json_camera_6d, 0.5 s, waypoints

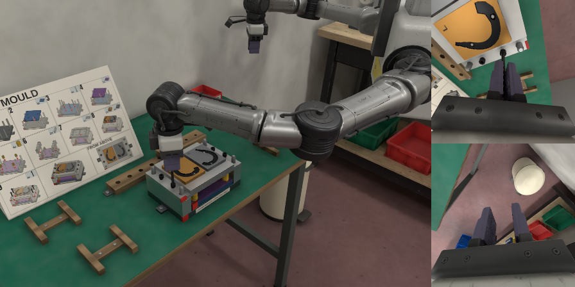R 148 -370 1559, -1 83 56, -4 -56 83, 28. L -108 50 991, 0 82 57, 18 56 -81, 6. Base. Camera 754, 1 -83 -56
{"right": {"position": [0.148, -0.370, 1.559], "rotation": [-0.999, 0.014, -0.036, -0.038, -0.556, 0.831], "gripper": 0.028}, "left": {"position": [-0.108, 0.050, 0.991], "rotation": [0.983, -0.108, 0.150, 0.184, 0.556, -0.810], "gripper": 0.006}, "base": [0.000, 0.000, 0.000]}

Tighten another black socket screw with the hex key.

{"right": {"position": [0.148, -0.370, 1.559], "rotation": [-0.999, 0.014, -0.036, -0.038, -0.555, 0.831], "gripper": 0.028}, "left": {"position": [-0.108, 0.043, 0.987], "rotation": [0.721, -0.393, 0.571, 0.693, 0.409, -0.594], "gripper": 0.000}, "base": [0.000, 0.000, 0.000]}
